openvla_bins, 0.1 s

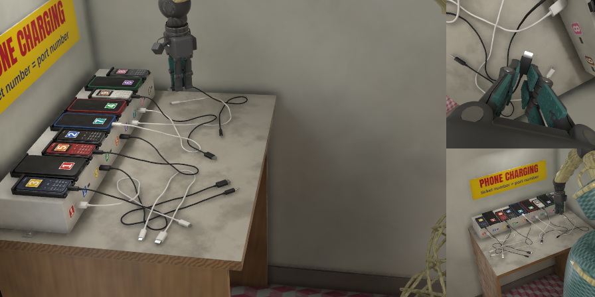R -119 -190 1642, 4 85 53, -45 -45 77, 15. Base. Camera 802, -4 -85 -52

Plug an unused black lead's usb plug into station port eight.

121 124 133 130 146 140 1 128 128 128
